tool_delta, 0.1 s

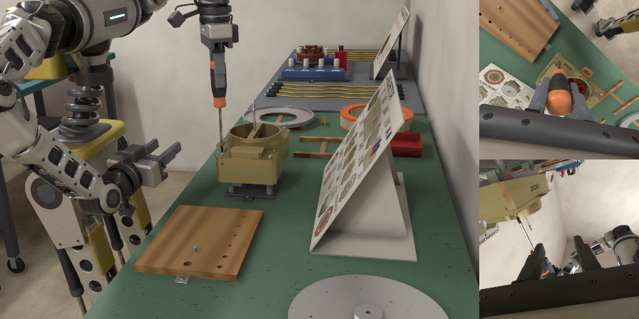R -173 378 1078, 47 -15 87, -88 1 47, 48. L -54 248 1123, 1 100 -1, -23 1 97, 31. Base. Camera 529, -1 36 93, 100 4 0

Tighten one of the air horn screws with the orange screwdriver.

R500500500500500500500 L500500500500499446483 B500500500
